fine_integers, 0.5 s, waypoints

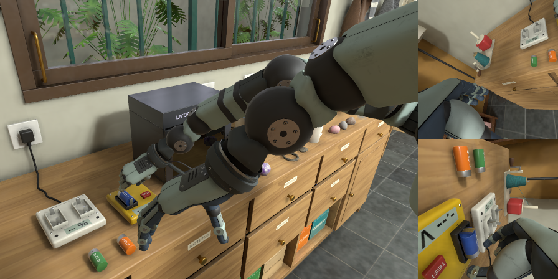R 726 -276 926, 43 -41 -80, 70 71 1, 21, tips 13 16 105, 13 63 106, 5 36 62, -9 34 55. L 534 77 1114, 0 0 -100, -100 0 0, 81, tips 13 10 103, 18 -89 104, 3 -89 105, -11 -90 102. Camera 501 370 1405, 2 -89 -45, -100 -5 4
72592,-27583,92643,9644,23427,-3047,2102,1270,1593,10462,1260,6286,10555,545,3624,6232,-857,3375,5512,53437,7741,111437,22206,-22216,-36,8060,1259,1027,10332,1776,-8898,10428,337,-8947,10526,-1057,-9014,10208

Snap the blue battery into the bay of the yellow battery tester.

72209,-27895,91550,9596,23311,-3113,2080,1276,1526,10463,1265,6293,10555,545,3633,6184,-858,3375,5512,53466,7713,111423,22213,-22216,-25,8060,1259,1027,10332,1776,-8898,10428,337,-8947,10526,-1057,-9014,10208
